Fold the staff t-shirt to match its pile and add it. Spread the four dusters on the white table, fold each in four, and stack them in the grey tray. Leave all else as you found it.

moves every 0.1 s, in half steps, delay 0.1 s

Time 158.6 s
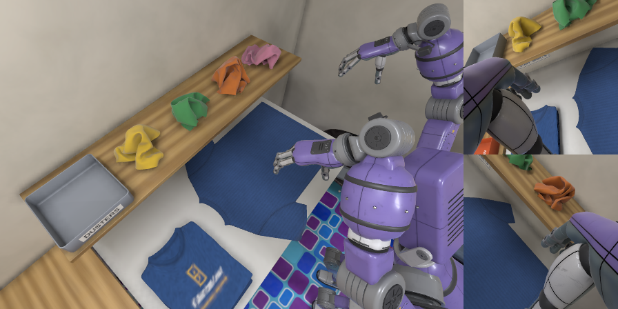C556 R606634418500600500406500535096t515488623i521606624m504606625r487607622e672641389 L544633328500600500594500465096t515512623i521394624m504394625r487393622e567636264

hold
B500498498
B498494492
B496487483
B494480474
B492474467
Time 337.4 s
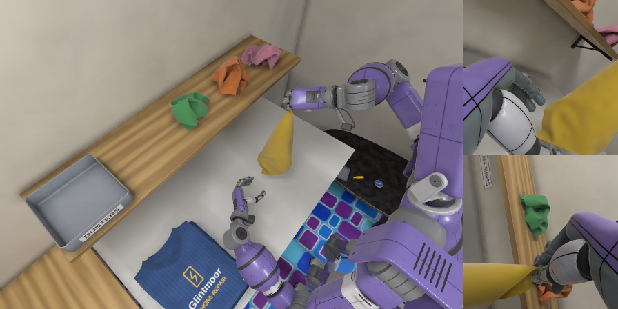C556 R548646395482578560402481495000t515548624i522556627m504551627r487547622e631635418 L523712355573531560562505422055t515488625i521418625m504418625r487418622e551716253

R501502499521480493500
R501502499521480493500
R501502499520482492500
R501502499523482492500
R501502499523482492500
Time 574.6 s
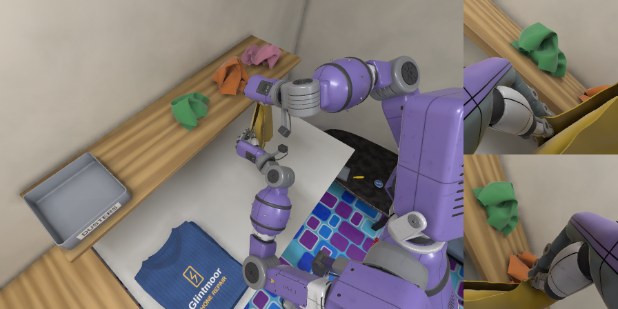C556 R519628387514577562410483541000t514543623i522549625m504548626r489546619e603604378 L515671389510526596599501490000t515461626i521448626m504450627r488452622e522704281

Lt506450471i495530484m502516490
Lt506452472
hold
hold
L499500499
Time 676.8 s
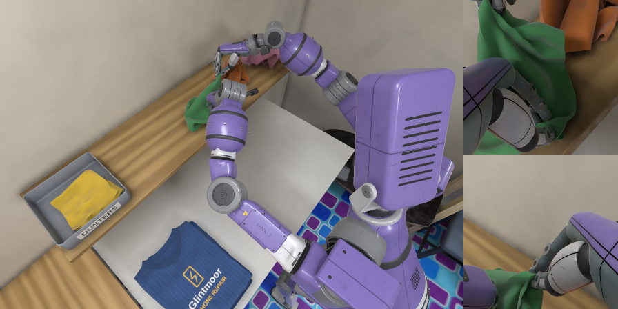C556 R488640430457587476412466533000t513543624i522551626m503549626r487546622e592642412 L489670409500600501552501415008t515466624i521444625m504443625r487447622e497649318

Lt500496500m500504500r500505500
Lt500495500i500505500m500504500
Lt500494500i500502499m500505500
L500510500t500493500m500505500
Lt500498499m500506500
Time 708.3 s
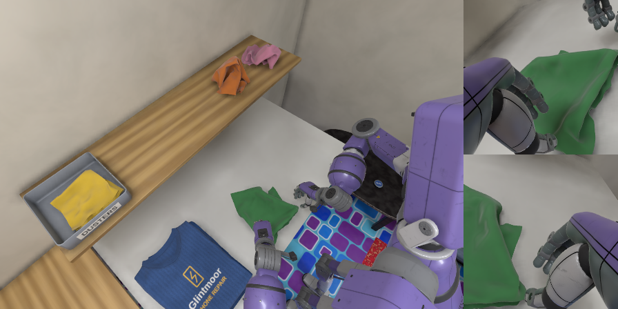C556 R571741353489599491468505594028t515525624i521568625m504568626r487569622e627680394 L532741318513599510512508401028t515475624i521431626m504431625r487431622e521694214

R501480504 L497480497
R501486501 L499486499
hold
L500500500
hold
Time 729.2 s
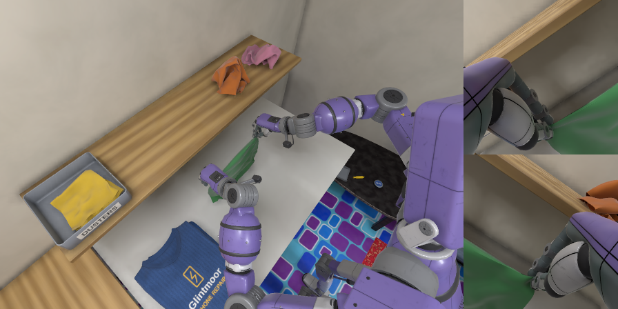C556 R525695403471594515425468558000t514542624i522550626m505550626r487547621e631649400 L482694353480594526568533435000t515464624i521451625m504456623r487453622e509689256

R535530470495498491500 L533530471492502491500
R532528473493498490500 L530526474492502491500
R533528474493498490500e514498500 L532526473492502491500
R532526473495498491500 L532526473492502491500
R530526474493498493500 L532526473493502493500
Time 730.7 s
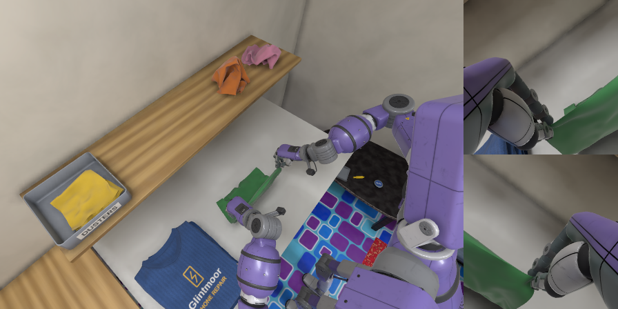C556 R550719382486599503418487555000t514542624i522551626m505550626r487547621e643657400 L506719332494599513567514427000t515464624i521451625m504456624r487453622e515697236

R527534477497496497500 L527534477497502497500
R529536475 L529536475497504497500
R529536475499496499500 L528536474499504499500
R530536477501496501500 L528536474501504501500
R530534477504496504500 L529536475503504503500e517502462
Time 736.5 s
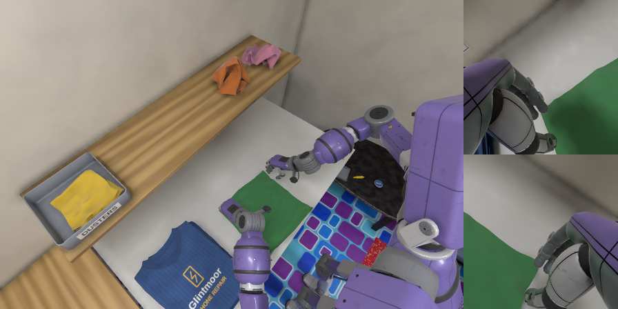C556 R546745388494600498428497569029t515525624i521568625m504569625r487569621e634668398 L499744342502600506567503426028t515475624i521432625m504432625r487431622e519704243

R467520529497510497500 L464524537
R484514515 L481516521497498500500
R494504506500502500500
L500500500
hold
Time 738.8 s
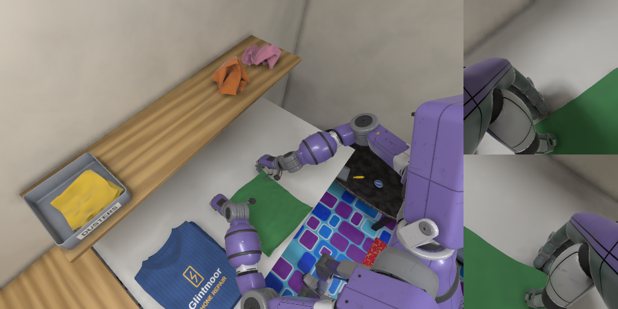C556 R537756395496600496432500573029t515525624i521568625m504569625r487569621e623675395 L490756351504600504569500427028t515475624i521432625m504432625r487431622e520705257

R500506500 L501508501
R500506500 L501510501
R500506500 L501508501
R499506499 L500508500
R497506500 L500510500
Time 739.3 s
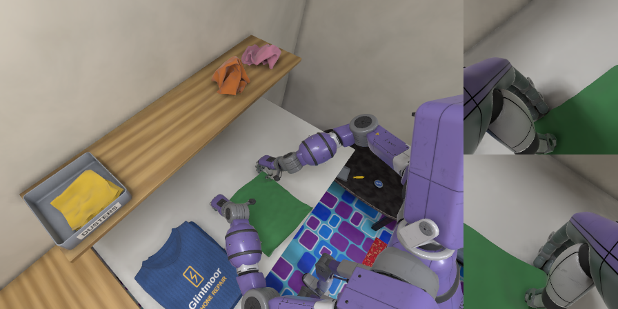C556 R537758395496600496432500573029t515525624i521568625m504569625r487569621e622676395 L491757351504600504569500427028t515475624i521432625m504432625r487431622e521706257

R499508501
hold
Rt500501500r500499500 Lm500499500
Rt500506499i500498500m500499500r500495500 Lm500499501
Rt501510498i500495499m500498499
Rt501513497i500494498m500497499
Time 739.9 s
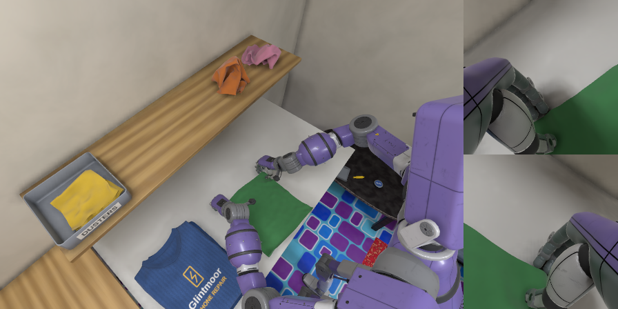C556 R537758395496600496432500573027t515526624i521567625m504569625r487567621e622676394 L491758351504600504569500427028t515475624i521432625m504432625r487431622e521706258

Rt501508498i500496499r500498500 Lm500498501
Rt500501500i500499500
Rt500496501i500502501m500500501r500498500
R501504499t499495502
Rm500500501 Lm500497501
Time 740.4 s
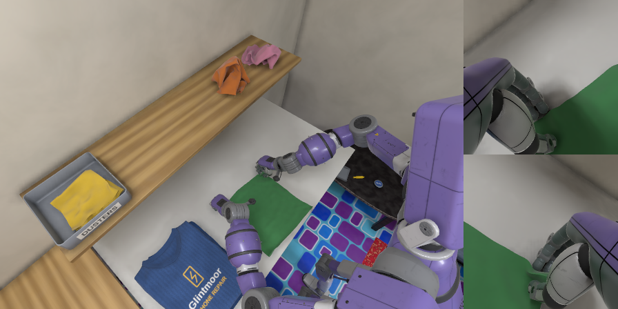C556 R537758395496600497432500573016t516534622i521564624m504566624r487563621e622676394 L491758351503600504569500427028t515475624i521432625m504432625r487431622e521706258

Rt499496501r500499500 Lt501499500
hold
R501508499r500499500
Rt500497501i500501501
L500508500m500497501
hold
Lm500496501
hold
Lt501499501
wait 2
Lt502499500
Lm499499501
hold
Rt500501500i500498499m500498500 Lt501494499i500503500m500502500r500503500
Rt501514496i500491497m500495499 L500510497t500493500i500505500m500505500r500505500
R501510499t503528488i499483493m500490497 Li500505500m500506500r500505500
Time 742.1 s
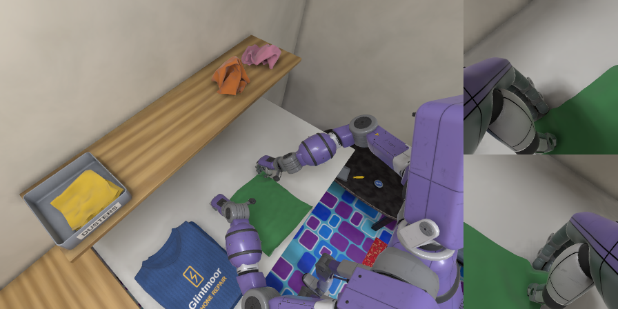C556 R537758395496600497432500573019t515532623i521565625m504566625r488561621e622676394 L491757351503600504569500427028t515474625i521432625m504430626r487432622e521706258

Rt505536481i499479491m501488496r500499500 Lt500495500i500505500r500505500
Rt504527485i499483493r500498500 Lt500494500i500505500m500505500r500505500
Ri500482493m500494499r500497501 Lt500494499i500505500m500506500r500505500
R501506501t505524486i500480492m500494498r500496501 Lt500494499i500505500r500505500
R500508500t505525485i499479491m500493497r500496500 Lt500494500i500505500m500506500r500505500
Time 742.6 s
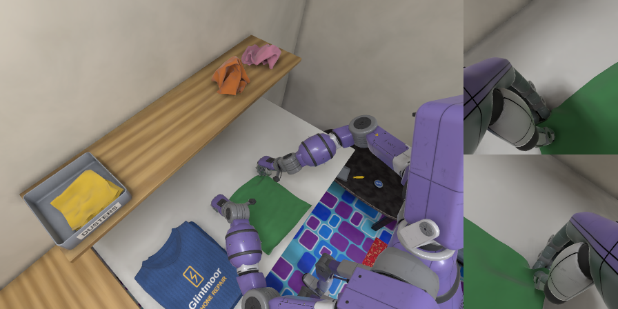C556 R537758395496600497432500573000t515547619i520558623m505556622r488560621e622677394 L491757351504600504569500427012t515467625i521440625m504438626r487440622e521706257

Rt504525485i496479491m500493497r500496500 Lt500495500i500506500m500505500r500505500
R501510499i493481492m500492497 Lt500495500i500506500m500505500r500506500
Rr500497500 Lt500493500i500506500m500506500r500506500
Rt507523486i498478490m502490496 Lt500493500i500506499m500505500r500506500
Rr500498500 L499510499500500500500t500498499i500507498m500506500r500505500
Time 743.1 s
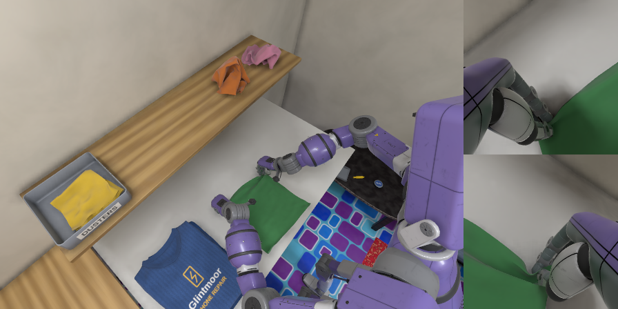C556 R536758394495600497432499573000t511551618i519556624m502557623r488554622e622677394 L491757351504600504569500427000t515462625i521447626m503446626r487448622e521706257

R504510502t509524485 L499510499t500494498i500505498m501502499
Ri499477489m501489495 Lt502477492i498514495m501506497
Lt504462482i497522490m501509494
R501508501 Lt507452471i496528485m501513492
Rt507525485m501488495
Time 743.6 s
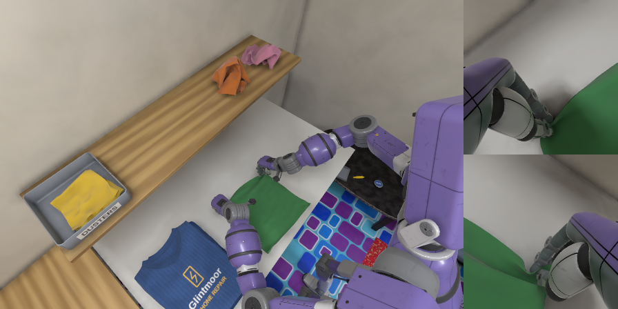C556 R537758395496600497432499573000t513550618i522556624m504557624r488553622e622677394 L491757351504600504569501427000t515461626i521449626m504450626r487453622e521706257

Rr500499500
hold
Rt507526484
L500510500
hold
R501508499
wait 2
Ri496477489
hold
L500508500
Ri496476488m500487494r500499500
Rt507526483
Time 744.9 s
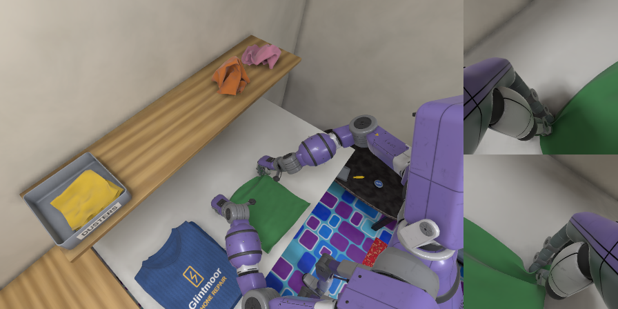C556 R537758395496600497432499573000t513551619i523556625m504556624r488552622e622676394 L491757351503600504569501427000t515459625i522449626m505450625r487453622e521706257

R503510500 L500510500
Rt508527483
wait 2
R503498500r500499500 L501498499
R504486499i497475488 L503486497
R506468494499498499500 L506468494
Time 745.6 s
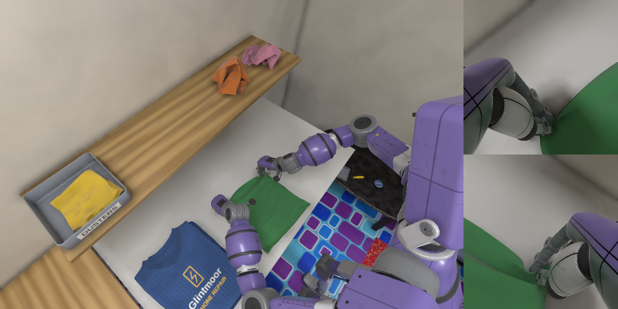C556 R537758395496600496432500573000t513551619i523556625m502555624r488551622e622676394 L491757351504600504569500427000t515459625i522449626m505450625r487453622e521706257

R510456490 L509456492
R513452488500498500500t508528482m503488494 L514454486500502500500
R517456483503496500500 L517456483501504501500
R522460479504494502500i498474487e524476511 L522460479503504503500
R525464474503492503500 L525464474503504503500
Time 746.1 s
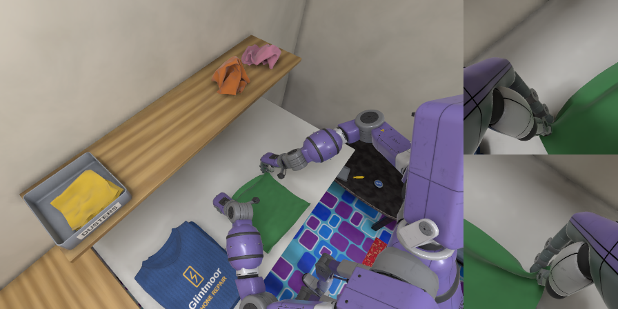C556 R540748392496600497430499572000t512551619i521556626m502555624r488550622e627672397 L494747348503600504568501427000t515459625i522449626m505450625r487453622e519704253

R528466474503492503500 L528468471503506503500
R528468471503492503500 L530470471504506502500
R532472470503494503500 L533474468504504502500
R532478470503494503500 L535478467501504501500
R532482467501494501500 L535482467501504501500e498490463
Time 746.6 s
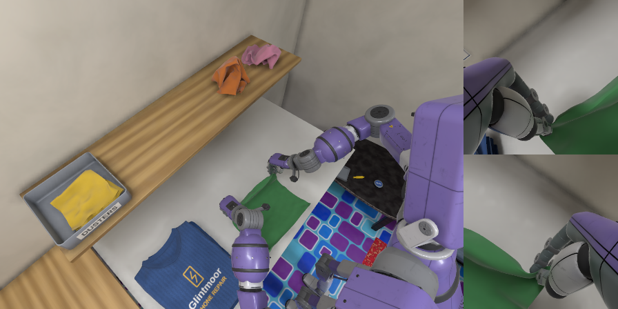C556 R547739385493600500426495567000t512551619i522556626m502555625r488550622e634668399 L501738341500600508565506424000t515459625i522449626m505450625r487453622e518703243

R533484465500492503500 L536484466503506503500
R536488466501492504500 L538488464503506503500
R536492466503494503500e527498502 L536492466503504503500
R529494472501496501500e516496502 L529494472503504500500
R519496479501496501500e511498500 L522498479
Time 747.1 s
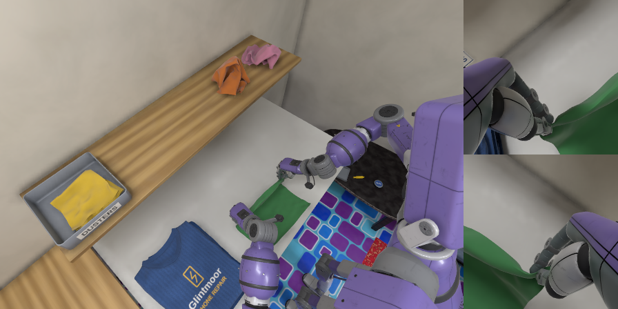C556 R556735376490599501422491562000t512551619i522556626m502555625r488550622e642667399 L510734332498599511561510422000t515459625i522449626m505450625r487453622e519702233

R512500489 L512498489500502500500
R504500496
hold
hold
hold
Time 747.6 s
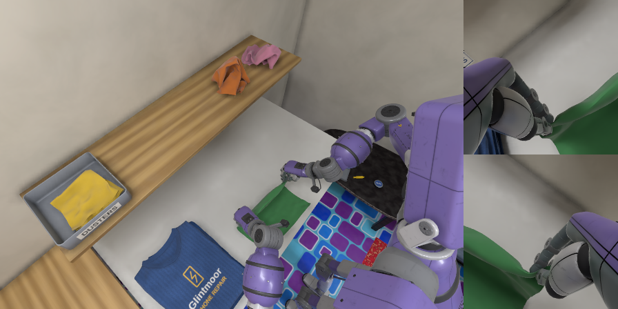C556 R558734374489599502421490561000t512551619i522556626m502555625r488550622e644667399 L513734329498599511560510421000t515459625i522449626m505450625r487453622e520701230

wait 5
R506502494500498500500 L507502493
R513502488501498501500 L514502486501500501500
R523504481501496501500 L526504478
R529506478503496503500 L532506473501500501500
R532508475503496503500 L536508471501500501500
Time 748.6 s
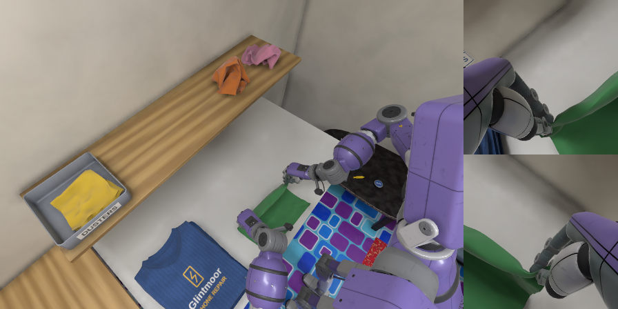C556 R561734371489599502420489559000t512551619i522556625m502555625r488550622e645668399 L517734326498599512560511421000t515459625i522449626m505450625r487453622e521702227

R530510474500496503500 L533510471
R529514475500496503500 L533514471503500503500
R529518475503496503500e514510498 L533518471
R529522475503494503500 L533522471503500503500
R526524478503494503500 L529524475504500502500
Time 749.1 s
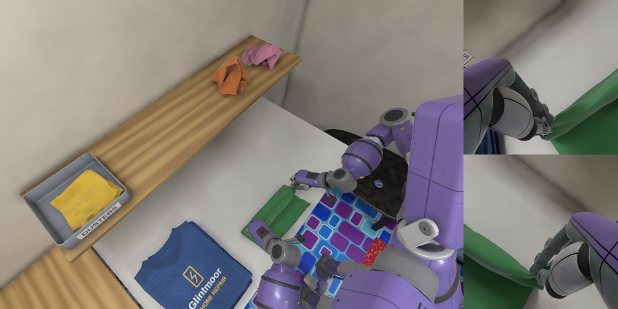C556 R569738364486599504418486556000t512551619i522556625m502555625r488550622e650671397 L525738319496599514560514421000t515459625i522449626m505450625r487453622e525702219

R526528478501496504500 L529528478504500502500
R525530479501496504500 L527532477503500503500
R522534482503494503500 L525536479503500503500e519500474
R517538486503494503500 L520538484503500503500
R513542488501494504500 L514540486503500503500
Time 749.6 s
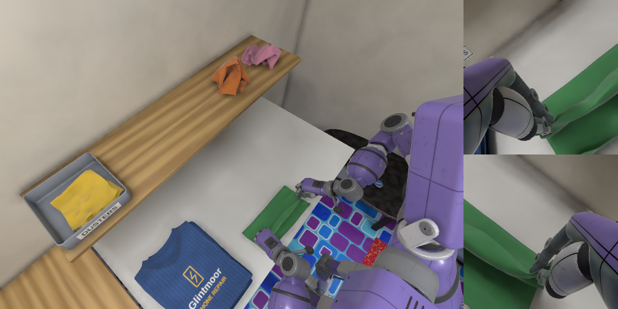C556 R575745359482598505416482552000t512551619i522555625m502555624r488550622e654676396 L532746313493598517560518422000t515459625i522449626m505450625r487453622e531703212

R510542490501494504500 L512542489503500503500
R507534493 L507534493504500502500
R504526496501496501500e496510498 L504528496
R501516499e494504500 L501516499501500501500
hold
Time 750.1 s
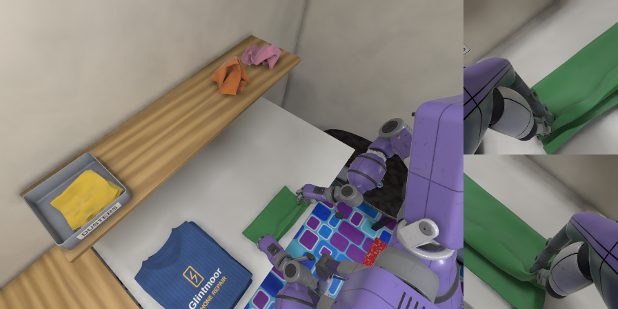C556 R577754357480598506415480548000t512551619i522555625m502555624r488550622e655680394 L534755311492598519560520422000t515459625i522449626m505450625r487453622e535705209

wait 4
R500498500t508527482i498475487 L500498500t507456473m500512493r500499500
Rt506516491i498484492m502494497r500504500 Lt505468483i497518491m500505496r500494500
R501496501t504493501i499500498m502505500r500508500 L500498500t502494495i499499498m499492499r500489500
Rt503477505i500511500m501513501r500518500 L499498499t500514499i499485499m498483500r499481500
R500496500t504473505i500513500m500512500r500515500 L499496499t500518500i499482500m499483501r500486500
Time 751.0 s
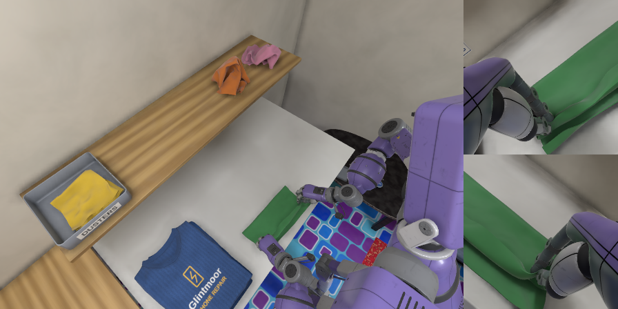C556 R577754357480598506415480548000t512550619i521556625m503556625r488553622e654680394 L534754311491598520559521422000t515458624i522447626m505448624r487448622e536705209

R500496500t504474504i500513500m501510500 L501496499t501520501i499484499m500487501r500490500
R501496501t500490501i500505500m501504500r500504500 L501496499t500509501i499494500m500496501r501495500
R501496501t499499500m500501500 L501494499t500501500i500501500
R501494501t499503500i500498500 L499494499m500501500
R501492501m500499500 L499492499i500501500
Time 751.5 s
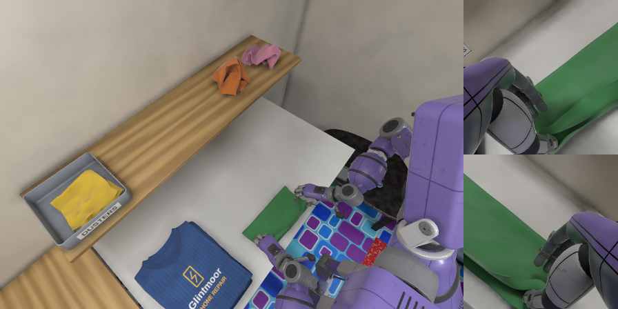C556 R577753358480598505415480548032t515523624i521570625m504569625r487569622e655680394 L534753311491598520559521422031t515476624i521430625m504431626r488432622e535705208

R503488500 L500488497
R503484500 L502484496
R506482500 L500482494
R506478500 L500478494
R506474500 L500474494
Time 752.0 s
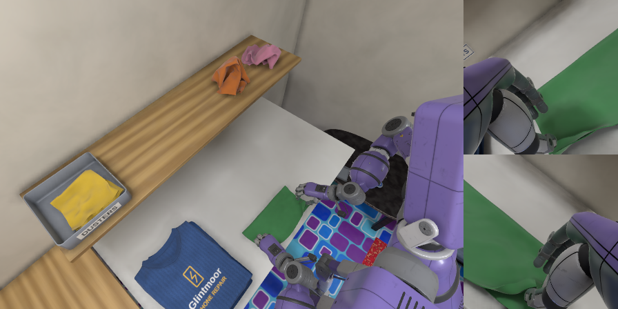C556 R578750358480598505415480548029t515525624i521568625m504568625r487569622e657678394 L534750310491598520559521422028t515475624i521431625m504431625r488431622e535703207

R506474503 L502474493
R504484502 L502484496
R501494501
hold
hold
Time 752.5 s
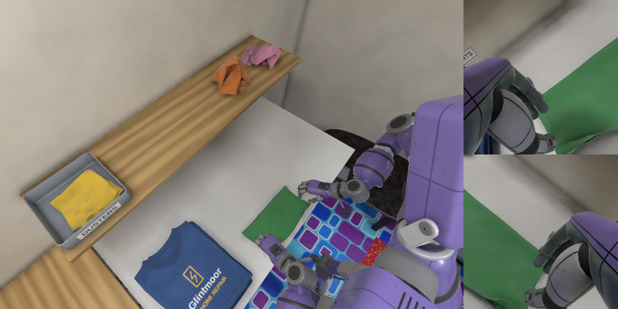C556 R579745358480598506415480548028t515525624i521568625m504568625r487569622e659675394 L535745309491598520559521422028t515475624i521431625m504431625r488431622e533701206

hold
hold
L497498500
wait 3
R497498508500494500500 L504496504500506500500
R492494518500486497500 L510492510499514499500
R488490528499476496500 L516488520496526498500
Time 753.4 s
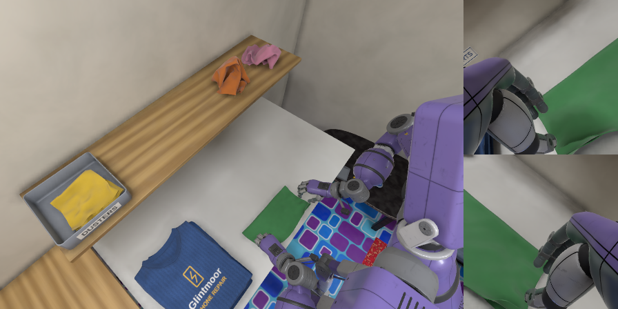C556 R579745358480598505414480547028t515525624i521568625m504568625r487569622e660675394 L534745309492598520558521422028t515475624i521431625m504431625r488431622e533701206

R485488534497468494500e524450505 L521488527494532497500
R485488536499466493500 L523488530493534496500
R485488534499466493500 L525488532493534496500
R485490531499464493500 L527490535492536497500e466496540
R485490528497464494500 L527492535493536498500e468496544
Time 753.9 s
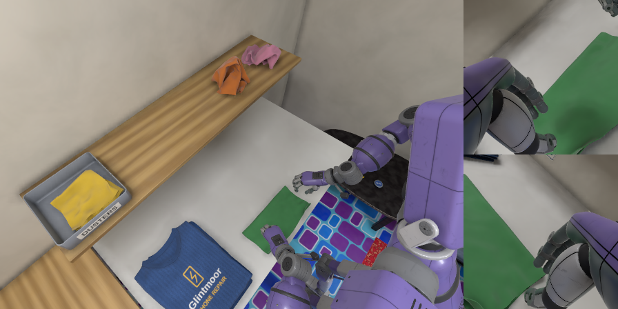C556 R576742366485599500404485522028t515525624i521568625m504568625r487569622e665664395 L540742315499599516536515408028t515475624i521431625m504431625r488431622e526699213

R484492524497464494500 L527494535494534497500
R483496519499466493500e470466512 L529496536494534497500
R483498517499464493500e457462513 L532498539494536497500
R484500512500466494500e446456513 L533498538494536500500
R486500511502470496500e439450511 L532500533494530500500
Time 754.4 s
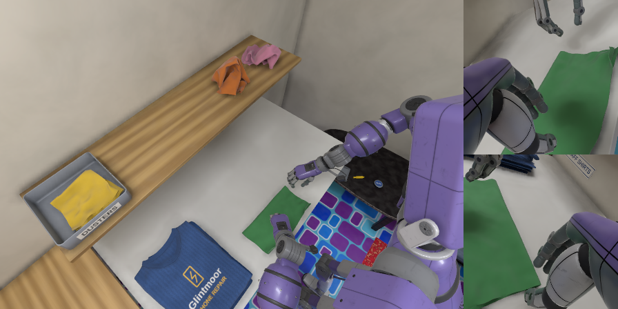C556 R572741372492599494401491491028t515525624i521568625m504568625r487569622e659655398 L548741324504599509505509401028t515475624i521431625m504431625r488431622e520700225

R490502510502476496500e443454507 L528500526497524500500
R491502508502480496500e455464505 L525502520497520500500
R491502508503480497500e469480502 L526500522497520500500
R490504507503478497500e477494502 L531504523497522500500
R489500505501478499500e493514501 L529500528499522501500
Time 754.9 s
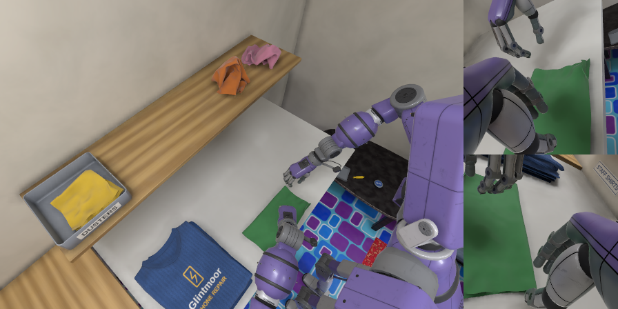C556 R569742374496600494405495469028t515525624i521568625m504568625r487569622e647646400 L555741331505600504483505402028t515475624i521431625m504431625r488431622e517702237

R490504504502474496500e504538502 L533506529497524500500
R490506504502470496500e507548502 L542506535496528501500
R490506504502466496500e496544501 L547506544496534501500
R493510501502466496500 L550508549496534501500
R492510497502468496500 L548510554497532500500
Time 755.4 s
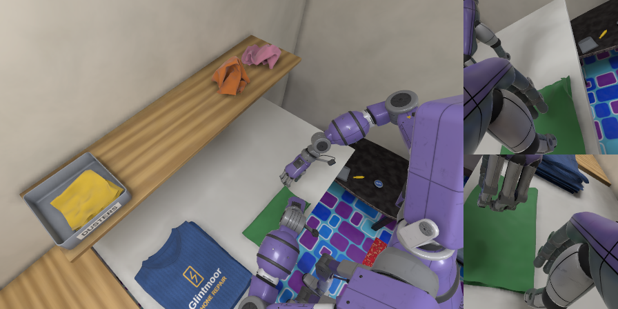C556 R567742376501600495416498446028t515525624i521568625m504568625r487569622e646654400 L565742339505600500459502409028t515475624i521431625m504431625r488431622e517703253

R492518491500472497500 L554516559497528500500
R493524487500478500500 L551520559500522500500
R495522489500484500500 L541520549500516500500
R495516491500488500500 L529516533500512500500
L515508516
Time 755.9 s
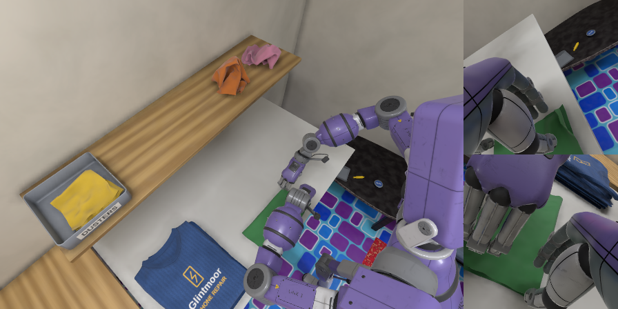C556 R565747374503600496430500429028t515525624i521568625m504568625r487569622e639659400 L578747354504600497439500420028t515475624i521431625m504431625r488431622e523704273

hold
hold
R501500499
R500502500 L499502501
R497510500497500503500 L500510506
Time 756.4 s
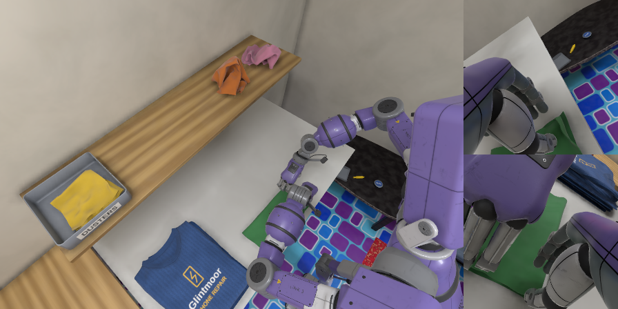C556 R564748373504600496432500427028t515525624i521568625m504568625r487569622e638660400 L580748356504600497437500422028t515475624i521431625m504431625r488431622e525704275

R496518498496500504500 L501518510499500501500
R497524500494500506500 L501526513497498503500
R496524501493500507500 L503526511497498503500
R500524500 L501524507
R500520500 L500520503
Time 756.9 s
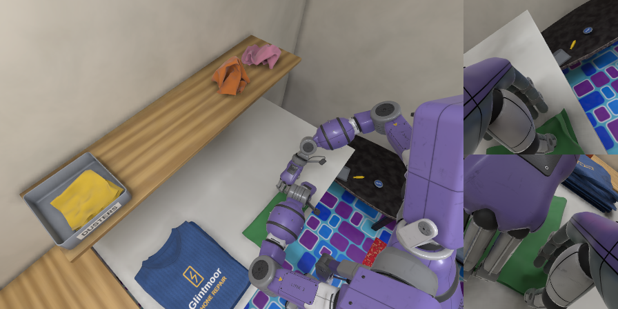C556 R563752373500600492432494427028t515525624i521568625m504568625r487569622e639665399 L580752358503600495438498422028t515475624i521431625m504431625r488431622e527705277

R499514499 L500514500
L500508500
R500504500
hold
hold
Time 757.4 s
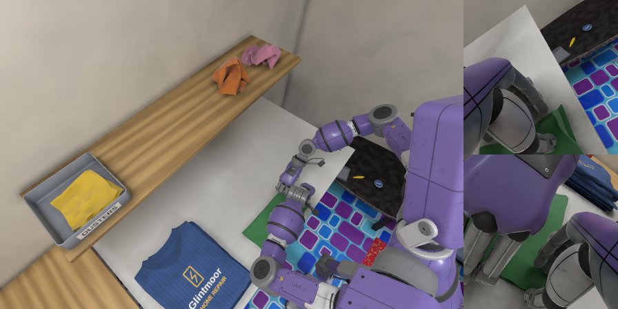C556 R563755373499600491432493427028t515525624i521568625m504568625r487569622e638668399 L580755358502600495438498422028t515475624i521431625m504431625r488431622e528706277

hold
L500502500
R500502500 L500504500
R500506500 L501508499
R500508500 L501508499
R500506500 L500508500
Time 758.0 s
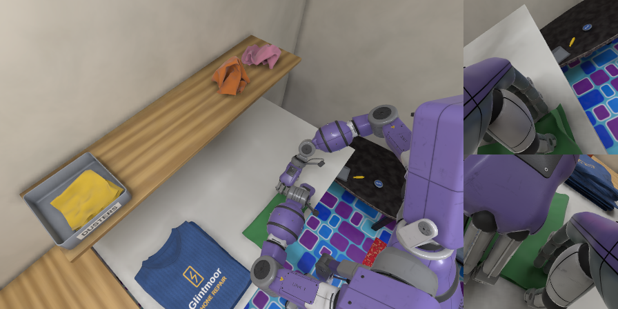C556 R563756373499600491432493427028t515525624i521568625m504568625r487569622e638668399 L580756358502600495438498422028t515475624i521431625m504431625r488431622e528707277

R500506500 L500508500
R500506500 L500510500
R500506500 L500510500
R500506500 L499510499
R501508499
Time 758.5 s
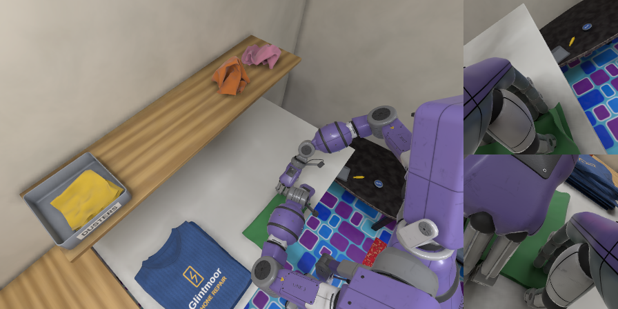C556 R563757373499600491432493427029t515525624i521568625m504568625r487569622e638669399 L580758358503600495438498422028t515475624i521431625m504432625r488431622e529707277

Lt500500501m500499501
L499508499t500496499i500502499m500500501r500505500
Rt500501500 Lt501491498i500505499m500501500
Lt501490498i500505499m500502500r500505500
Lt501494499
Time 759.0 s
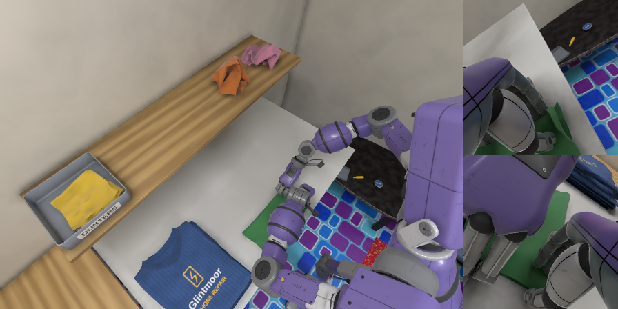C556 R563757373499600492432493427028t515525624i521568625m504568625r487569622e638669399 L580758358502600496438498422022t515471623i521435624m504433624r488436622e529707277

Lt500499500i500501500
Lt500502501i500499501r500502500
Lt500503501
Rt500504500i500497500m500496500r500495500 Lt500495499i500503499m500503500
R501506499 L497508497t502481493i500512496m500508498r500501500
Ri500497500m500496500r500495500 Lt504467484i499520492m500512496
Rt500505500i500497500m500496500r500495500 L499508499t504468482i499519492m500511496r500502500
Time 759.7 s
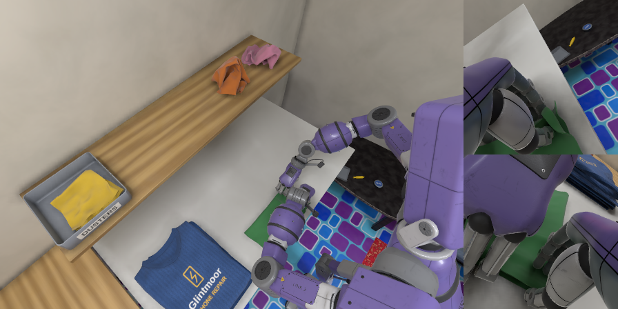C556 R563757373499600492432494427025t515525624i521566625m504566625r487565622e638669399 L580758358503600496438498422009t516462622i521440623m504436624r488439622e529707277

Ri500497501m500496501r500495500 Lt504474485i499518492m501508497
Rt500506500i500497501m500496501r500495500 L499508499t505474485i500519492m501508497r499502500
R499506499t500507499i500495500m500495500r500495500 Lt505473485i501520492m501508497
Rt500508499i500493499m500494499r500495500 Li502521492m500509497r500502500
Rt500507499i500494499m500494499r500495500 Lt506472484
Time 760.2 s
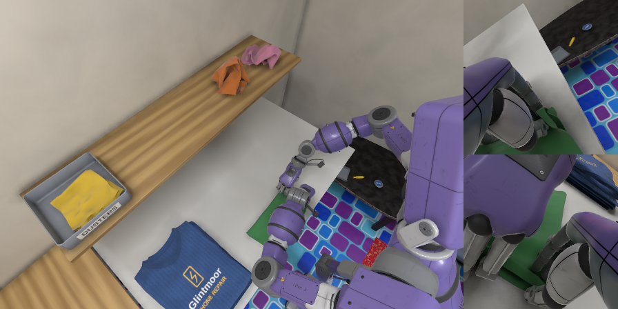C556 R563757373499600492432494427017t515528625i521561626m504560626r487558622e638669399 L580758358503600496438498422000t515456620i518441623m505442623r487442621e529707277

R501504499t499505500i500495500m500495500r500495500 Li500523491m500510497r500502500
Rt499505500i500496500m500495500r500494500 Lt505471483i499523490m500510496r500502500
R501506499t500506500i500496500m500495500r500494500 Lm501510496r500502500
Rt500507500i500495500m500495500r500495500 Lt505470483i499524490m501510496r500502500
R501508501t500508499i500495500m500495500 L496508498
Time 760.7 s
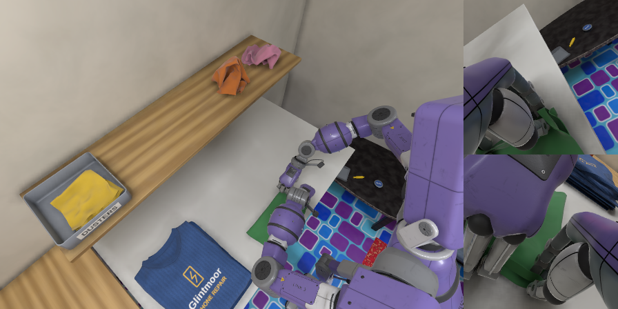C556 R563757372499600492432493427004t515534625i521554625m504552626r487550622e638669399 L580758358503600496438498422000t515456620i519441624m504443623r488445621e529707277

R501508501t500510499i500494499m500497500 Lt505469482i500524489m500511495
Rt500510497m500497498 L497510497t505468481i500525488r500502500
R503508503t502527489i498486494m500492496 Li499525488m500512495
Rt504542478i497477489m501487493
Rt506547472i498473485m502485492 Lt505467481
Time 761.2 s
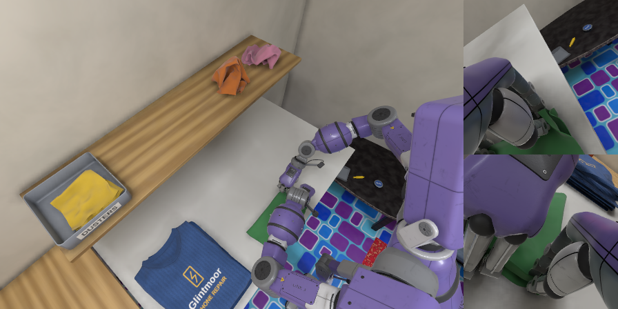C556 R563757372499600491432493427000t516537625i520551626m504550626r487547622e638669399 L580758358503600496438498422000t515456621i520442625m503444624r487447622e529707277

L499508499i499526488r500501500
Lt505467480
Lt505467480m502512494
Lr500502500
Ri497472485
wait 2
R501508501
